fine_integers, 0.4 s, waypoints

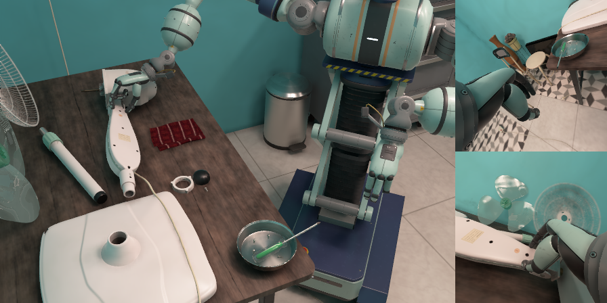R 427 -721 92, 54 -16 -82, 53 -70 48, 21, tips 17 22 124, 16 70 124, 6 45 63, -10 35 75. L 545 106 122, 0 0 -100, -100 0 0, 31, tips 15 -23 124, 24 -70 125, 7 -70 125, -10 -40 66. Camera 1496 97 982, -71 -29 -64, -38 93 0
42713,-72075,9155,25177,9677,6616,2061,1734,2197,12382,1609,7023,12447,621,4492,6272,-1007,3542,7459,54516,10582,12241,22220,-22120,-2,3141,1521,-2345,12411,2362,-6975,12525,667,-6996,12478,-979,-4050,6556

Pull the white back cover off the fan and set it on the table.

42831,-72015,9019,25192,9683,6613,3542,1584,1086,12431,1521,8350,12541,620,4341,6910,-1005,3809,6912,54527,10572,12233,22218,-22122,-3,3184,1528,-2353,12412,2361,-6940,12530,667,-6988,12478,-985,-4094,6536
